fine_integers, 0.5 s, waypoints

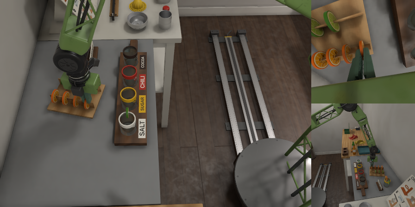R 898 17 44, 0 0 -100, -99 12 0, 6. Base. Camera 618 567 881, 4 -56 -83, -100 -9 1
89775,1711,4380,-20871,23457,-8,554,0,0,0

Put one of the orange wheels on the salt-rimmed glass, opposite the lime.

89727,1757,5932,-20868,23452,-14,0,-2,12,0
